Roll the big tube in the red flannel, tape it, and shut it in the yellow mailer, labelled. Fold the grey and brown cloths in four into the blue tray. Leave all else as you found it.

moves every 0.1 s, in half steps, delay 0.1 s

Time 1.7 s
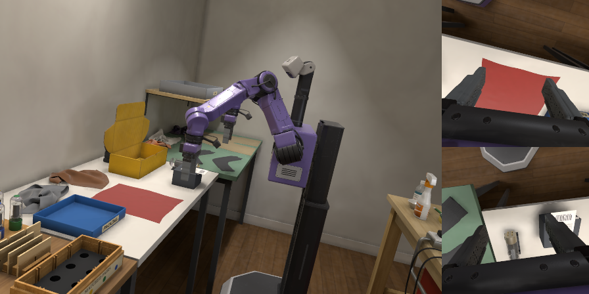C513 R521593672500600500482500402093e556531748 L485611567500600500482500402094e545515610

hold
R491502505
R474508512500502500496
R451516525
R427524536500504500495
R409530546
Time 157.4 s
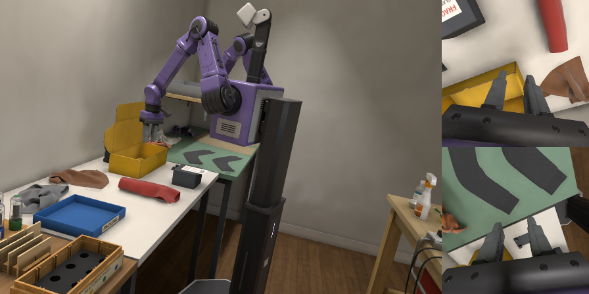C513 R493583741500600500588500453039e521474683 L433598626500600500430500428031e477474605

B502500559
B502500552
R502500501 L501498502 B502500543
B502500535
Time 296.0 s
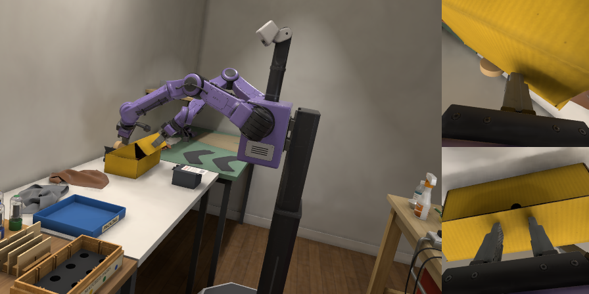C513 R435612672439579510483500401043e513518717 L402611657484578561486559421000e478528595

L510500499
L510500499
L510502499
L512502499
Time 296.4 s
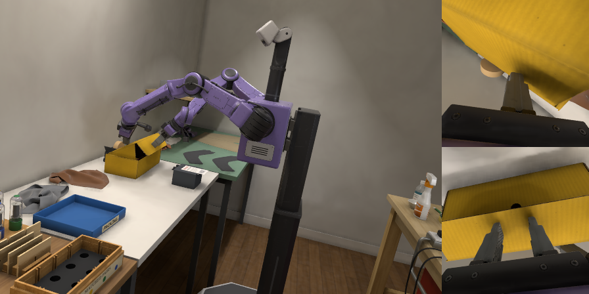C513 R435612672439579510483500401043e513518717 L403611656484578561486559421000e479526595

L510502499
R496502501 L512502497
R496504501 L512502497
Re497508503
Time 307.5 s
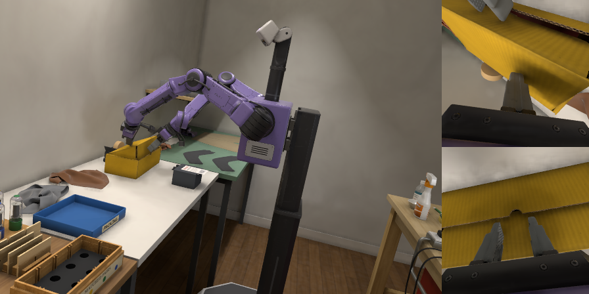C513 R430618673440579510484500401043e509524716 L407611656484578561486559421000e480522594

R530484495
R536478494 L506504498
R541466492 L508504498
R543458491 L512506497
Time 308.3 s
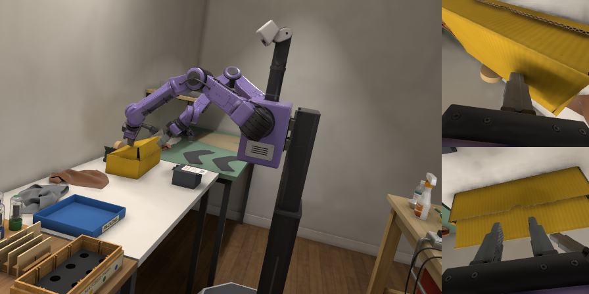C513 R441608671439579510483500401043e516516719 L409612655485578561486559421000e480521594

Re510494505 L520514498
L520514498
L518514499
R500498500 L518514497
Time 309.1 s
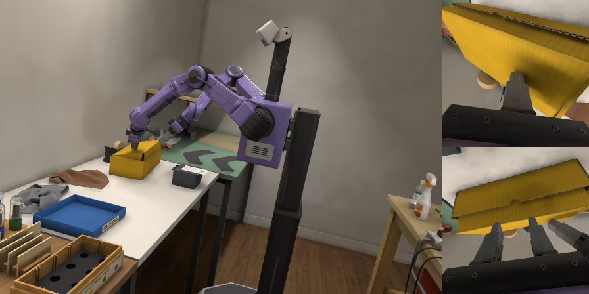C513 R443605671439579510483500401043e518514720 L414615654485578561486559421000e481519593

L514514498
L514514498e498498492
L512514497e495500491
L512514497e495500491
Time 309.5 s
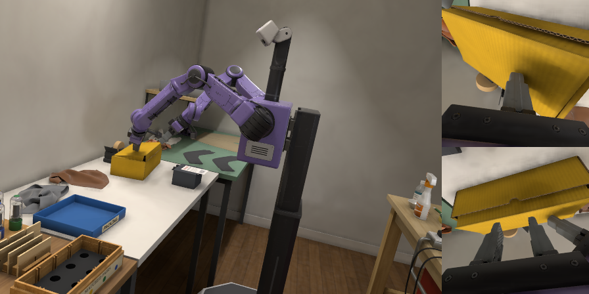C513 R443606671439579510483500401043e518514720 L416617654485578561486559421000e481519593

L512512497e496500493
L510512497
L510510497
L508510498
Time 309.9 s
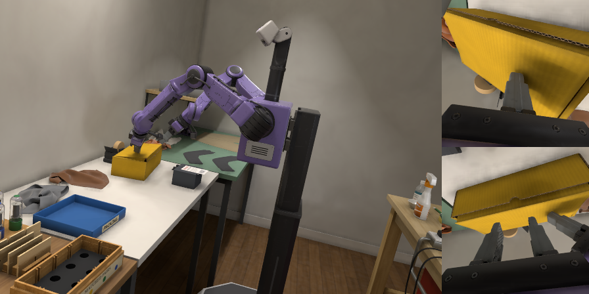C513 R443605671439579510483500401043e518514720 L417618654485578561486559421000e480518591

L508508498
L506508498
hold
hold
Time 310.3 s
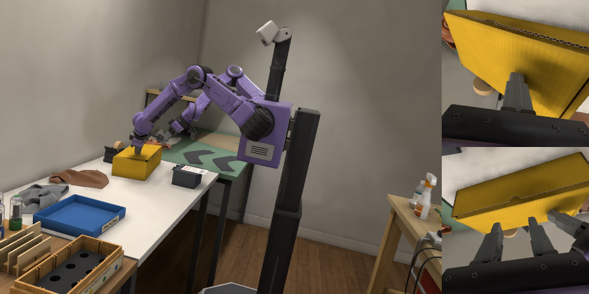C513 R443605671439579510483500401043e518514720 L418619654485578561486559421000e480518591

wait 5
L500504500
L500506500
hold
L500506500
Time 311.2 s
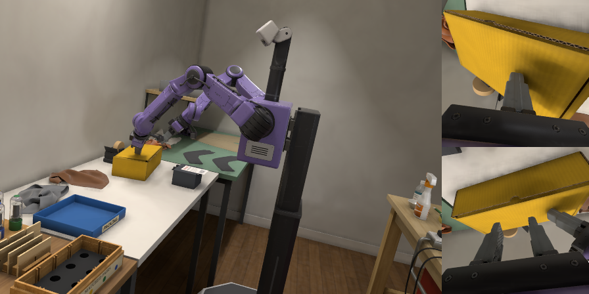C513 R443605671439579510483500401043e518514720 L418620653485578561486559421000e480519591

L500506500
L500506500
L500506500
hold
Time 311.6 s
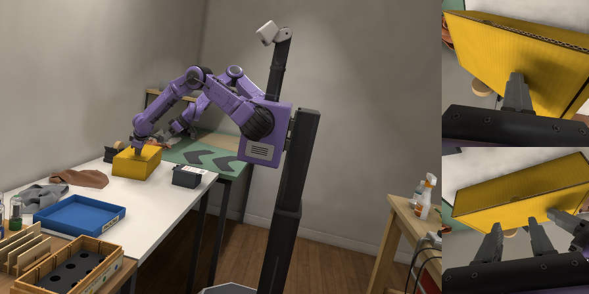C513 R443605671439579510483500401043e518514720 L418621653485578561486559421000e480519591

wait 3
L500500500
L500496500
L500492500
L500486500
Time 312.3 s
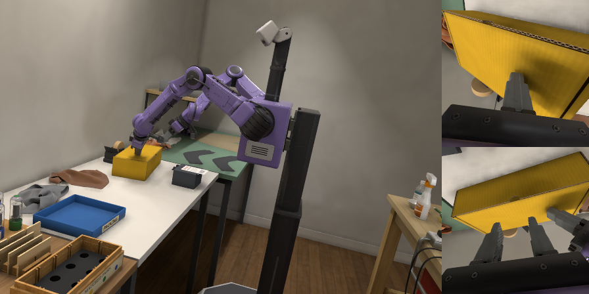C513 R443605671439579510483500401043e518514720 L418621653485578561486559421000e479519591

L501478498
L502472493
L502468487
L501466483
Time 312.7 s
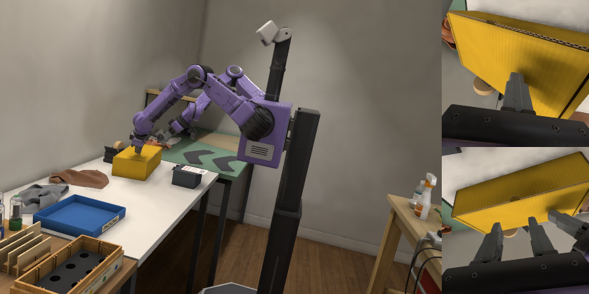C513 R443605671439579510483500401043e518514720 L419618653485578561486559420000e481518591

L503468480
L503474482
L502482487
hold
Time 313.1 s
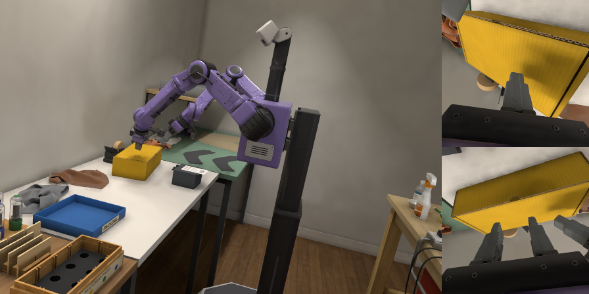C513 R443605671439579510483500401043e518514720 L419613651485578561486559420000e483513590

hold
hold
hold
R502502501494500500500
R506502505487498500500 L501498498
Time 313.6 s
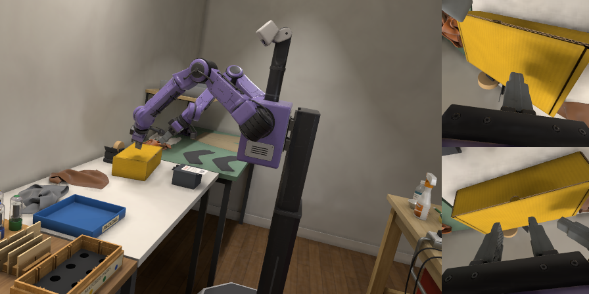C513 R443606671439579510483500401043e518514720 L419612650485578561486559420000e483512589

R512504511477494499500 L501496496
R515504516466492498497 L500494494
R518506520460490497500 L500492492
R518506520457490496500 L500492492e500492487
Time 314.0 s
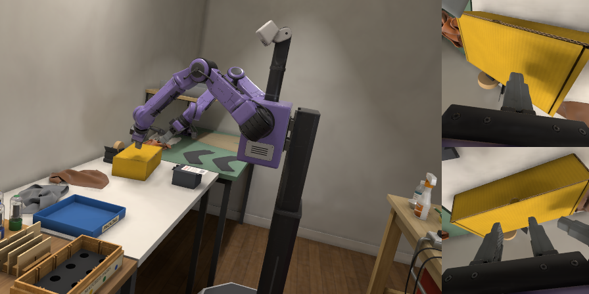C513 R444606672440580502485491402040e522516725 L419612649485578561486559421000e483512589

R518506520457490496500 L500490492
R518504518457490494496 L500490492
R518504518457490494500 L500490492
R520504517457490496500 L500492492
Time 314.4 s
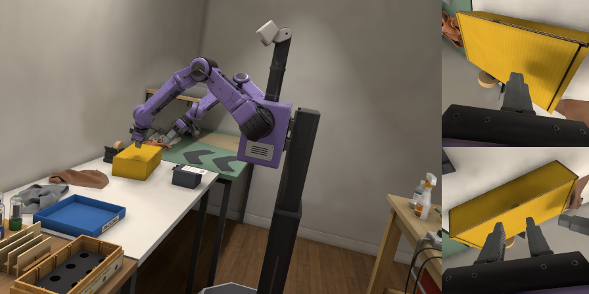C513 R447607675442579480490469405036e531522736 L419610648485578561486559420000e483511588

R525504515455490497500e560546547 L500492492
R534508509456490499500 L500492492
R541510505455490497500 L500492492
R546514501457490496497 L500492492
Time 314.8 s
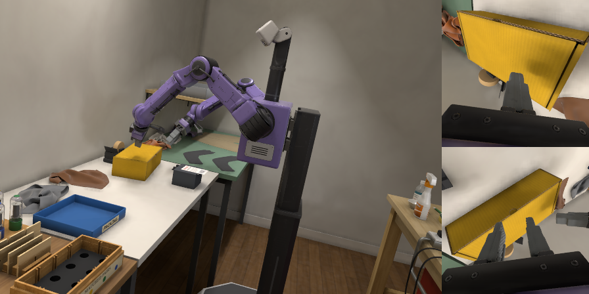C513 R450608677446574459493448415036e540528743 L419609647485578561486559421000e484510587

R547512503457490496500 L500492492
R549512502457490496500 L500492492
R549512504458490498500 L499492490
R549510504458490498497 L499492490
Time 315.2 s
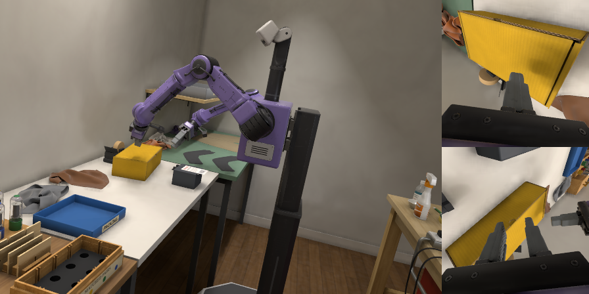C513 R457610677450564441496430428033e551542750 L419608645485578561486559420000e484509586

R549510504458490498500 L499492490
R549510504455490497500 L500492492
R557512496458490498500 L500492492
R567514488458490498500 L500492492
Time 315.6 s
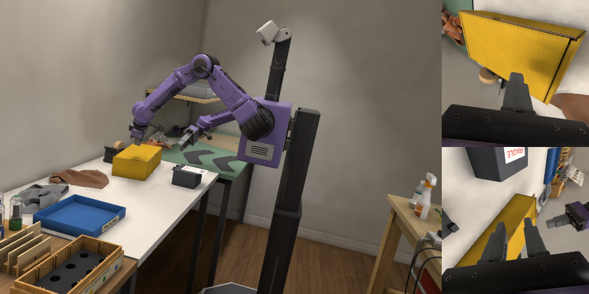C513 R465612678454550426497416445030e560552752 L419607644485578561486559420000e484508586

R577518477460490497500 L500490492
R585520471462490497500 L502490491
R590524467462492497500 L500490492
R594524466463492496500 L500492492
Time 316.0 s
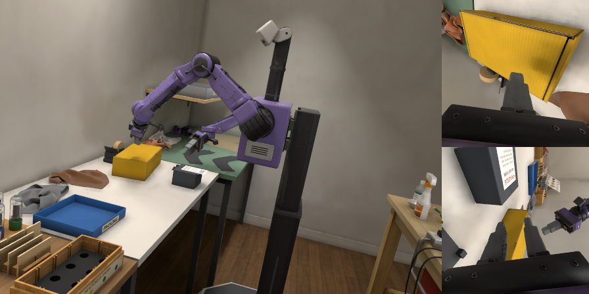C513 R476614676459533415498406465030e566556752 L419605643485578561486559420000e485507585

R594526464466492498500 L500492492
R593526462468492497500 L500492492
R589528457475494499500 L500492492
R586528452481496499500 L500492492
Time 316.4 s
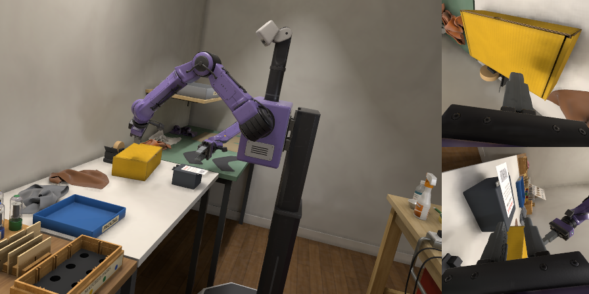C513 R490618670463517409498402482030e570558751 L419604642485578561486559420000e485506584

R573528445489496499500 L500492492
R559528439493498498500 L500492492
R536524439 L500492492
R519520444
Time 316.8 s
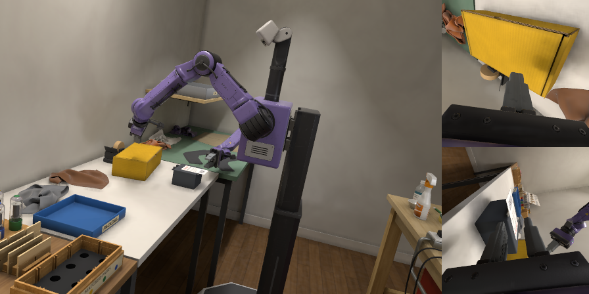C513 R502623663465509407498400491030e570560751 L418603640485578561486559420000e486505584

R505512461
hold
hold
hold
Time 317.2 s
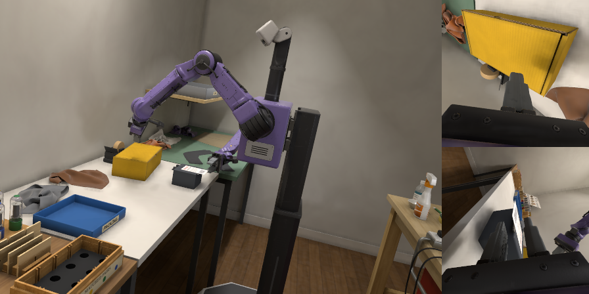C513 R504625655465509407497400492030e566563751 L418602640485578561486559420000e486504583

hold
R498500494
R497502488
R494502479
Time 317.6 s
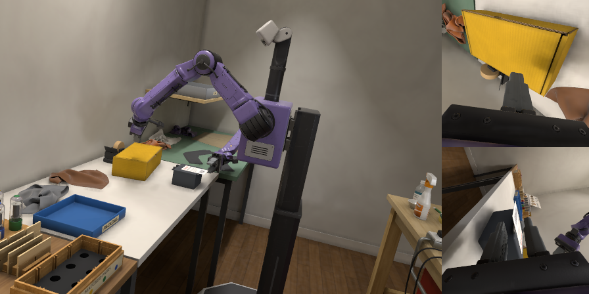C513 R504625655465509407497400491030e566563751 L418602640485578561486559420000e486504583

R492502473
R488500468
R488500466
R488500466e479522494
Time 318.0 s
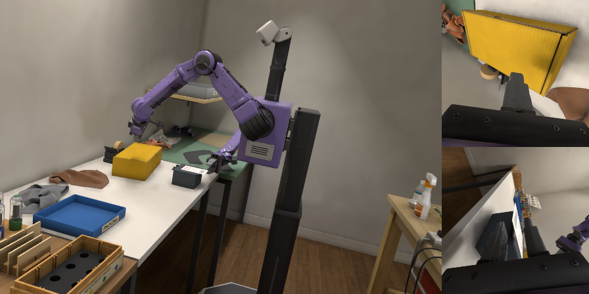C513 R503625650465509407497400492030e562565750 L418602640485578561486559420000e486505584

R488502466
R491502471
R493500477
R495500485
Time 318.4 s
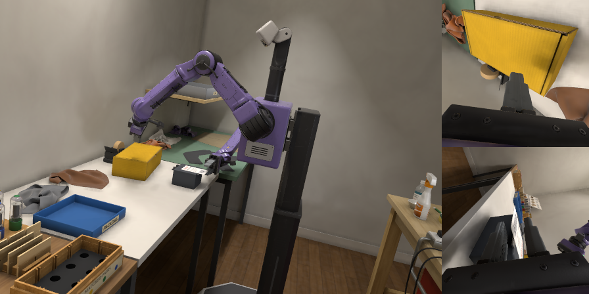C513 R501626646465509407497400492030e560568750 L418602640485578561486559420000e486505584

hold
hold
R500500500500500500494
hold
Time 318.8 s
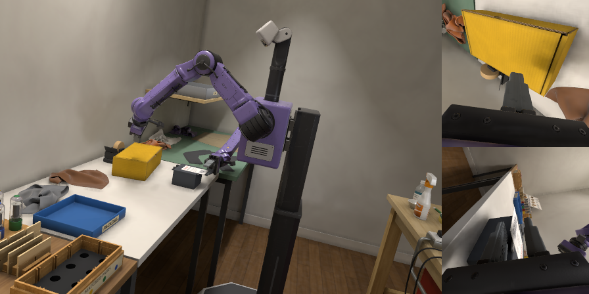C513 R501626644465509407497400491023e559569749 L418602640485578561486559420000e486505584

R500500500500500500494
hold
R500500500500500500494
hold
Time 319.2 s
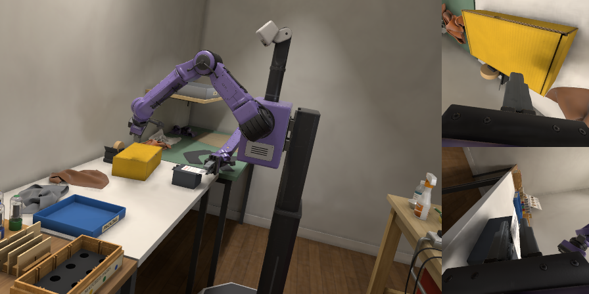C513 R501626644465509407497400491012e559569749 L418602640485578561486559420000e486505584

hold
R500498500498500501496
hold
R498500501500500500497
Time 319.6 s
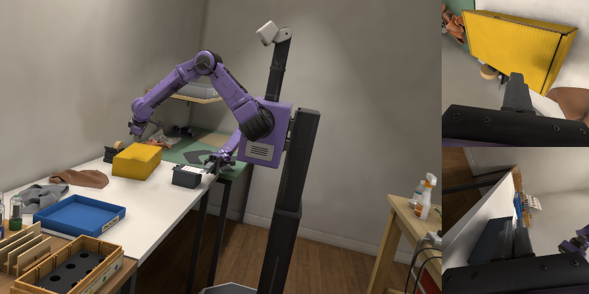C513 R501626644466509407497400492007e558569749 L418602640485578561486559420000e486505584

hold
L499500498
L499500498
hold
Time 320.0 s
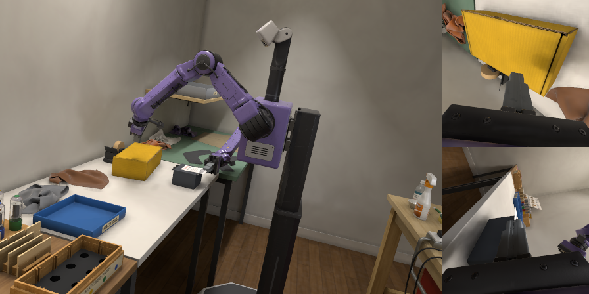C513 R501626644466509407497400492000e558569749 L418602640485578561486559420000e486505584

hold
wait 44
R500498500499500496500
R500494500495500491500
R498488501494502485500
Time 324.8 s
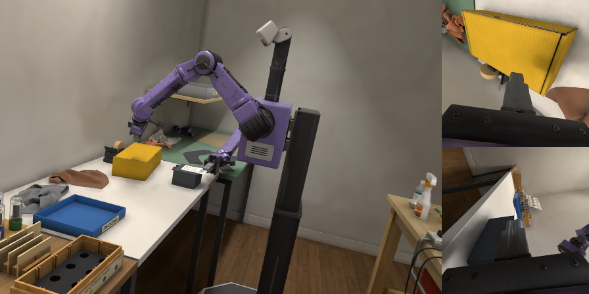C513 R501626644466509407497400492000e558569749 L418602640485578561486559420000e486505583

R498480501492502479500
R496476501491502478500
R496472501492502479500
R498470499492502481500
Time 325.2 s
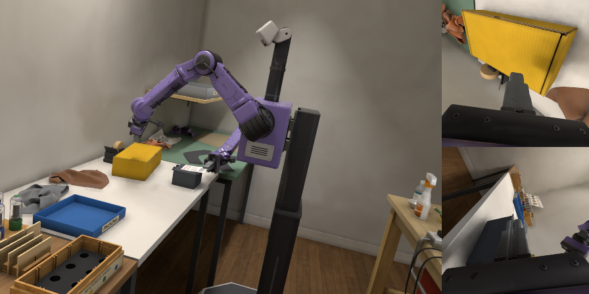C513 R500623645466509407486401496000e559567750 L418602640485578561486559420000e486505583

R496468499496502487500
R494470500
R490470501503500497500
R488472501504500501500
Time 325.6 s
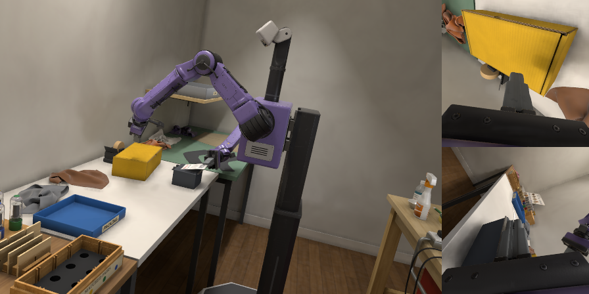C513 R500619645465509407479402498000e560565750 L418602640485578561486559420000e486505583

R486472502507498504500
R484472503507498504500
R484472503507498504500
R484472503507500504500
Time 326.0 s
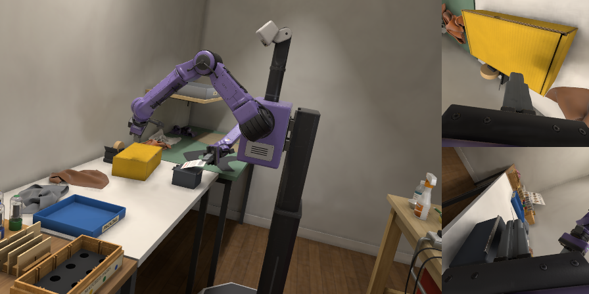C513 R497614645466512407480402495000e561561751 L418602640485578561486559420000e486505583

R484472503508500506500
R484472503508500506500
R486474502508500506500
R488478503
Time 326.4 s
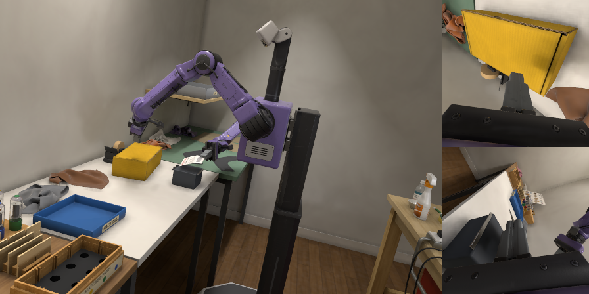C513 R495610645466515407482402491000e561560751 L418602640485578561486559420000e486505583

R490482503505500503500
hold
hold
hold
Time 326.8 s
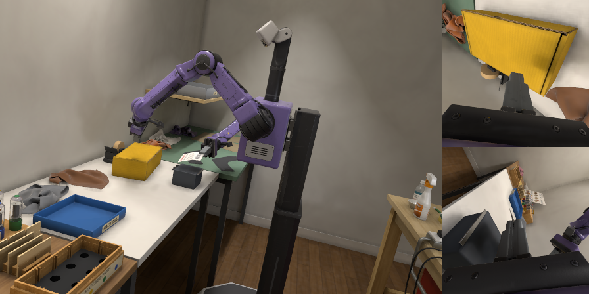C513 R494607646466517408484402488000e562558751 L418602640485578561486559420000e486505583

hold
R488496501502504499500
R476492503506510498500
R454486505510520497500
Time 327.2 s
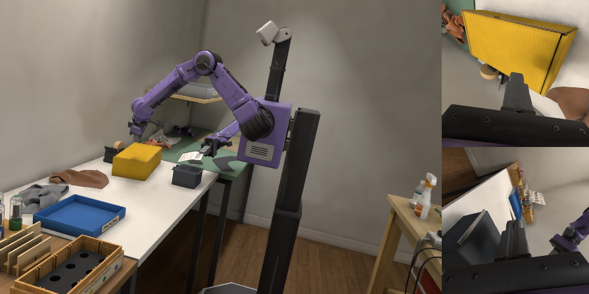C513 R493607646465517408484402488000e562558751 L418602640485578561486559420000e486505583

R440482507512528499500
R429480508514534498500
R426478511514536498500
R426478511514536498500
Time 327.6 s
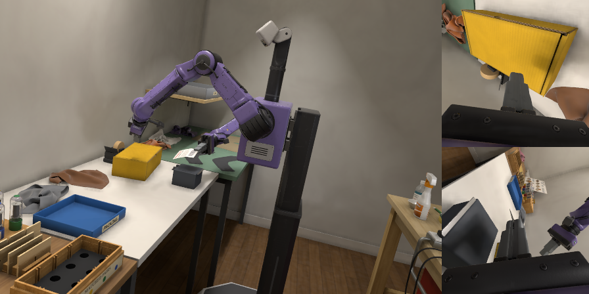C513 R484604647453523415481403484000e560558751 L418602640485578561486559420000e486505583

R427478513514536498500
R425478514515536495500
R425478516513538496500
R424476516514538498500
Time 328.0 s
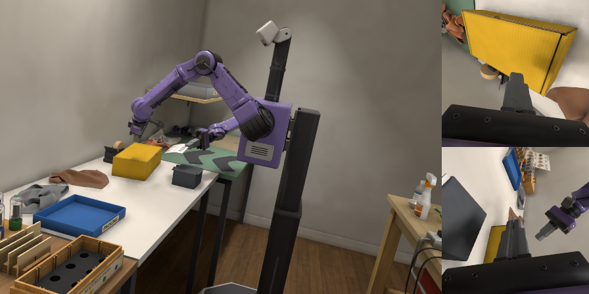C513 R473601648439530427476405480000e558564750 L418602640485578561486559420000e486505583

R424476516514538498500
R424478516512538499500
R424484516509538502500
R422494517505538503500
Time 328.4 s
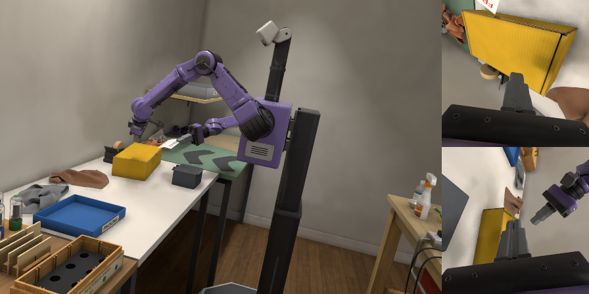C513 R462598650428535440471407479000e553567749 L418602640485578561486559420000e486505583

R422500517502540506500
R422506519498540509500e452556466
R422508519497540509500e453558462
R422510519497540509500e454558457
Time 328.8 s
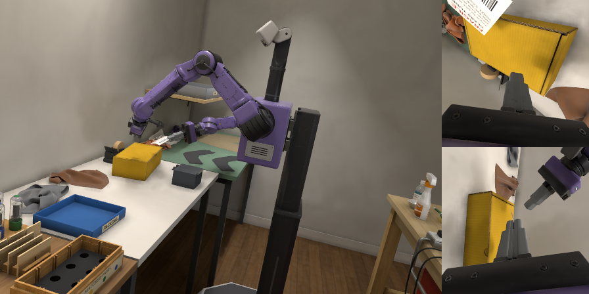C513 R451598653417535456469406483000e545573745 L418602640485578561486559420000e486505583

R422510519497540509500e453554453
R422510519497540509500e450550452
R423510521497538509500e451546448
R425510520498538509500
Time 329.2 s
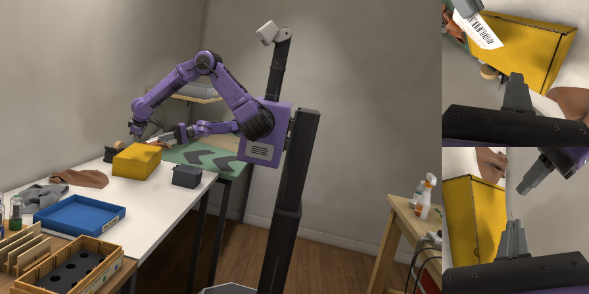C513 R439599656408530474471405491000e538582738 L418602640485578561486559420000e486504583

R427512520498538509500
R438514516499538511500
R451520512500538513500
R469526507500538515500
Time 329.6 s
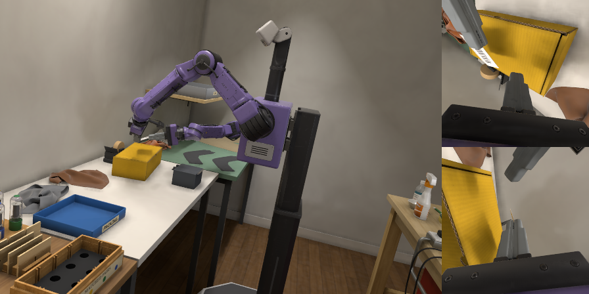C513 R427601659404526492474403497000e530587730 L418602640485578561486559420000e486504583

R480530504500536515500
R490530501500532515500e484542444
R496524499501526512500
R498516499
